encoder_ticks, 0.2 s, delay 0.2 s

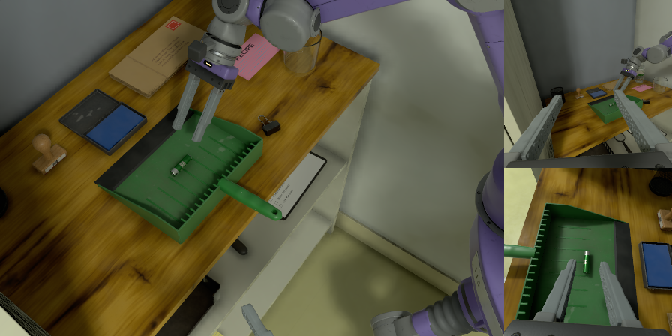R joints 37 27 121 45 79 92, 487 -388 869, 46 44 -77, 70 -72 0, 36. L joints 14 11 118 89 83 82, 480 64 1077, 35 -93 -7, -94 -35 -1, 80. Torso joints 266. Camera 468 253 1657, -9 -56 -82, -99 15 0
2469,2356,3429,2565,2947,3094,36,2209,2177,3396,3062,2993,2976,80,266

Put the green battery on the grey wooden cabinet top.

2463,2366,3439,2564,2944,3099,36,2209,2177,3396,3062,2993,2976,80,266
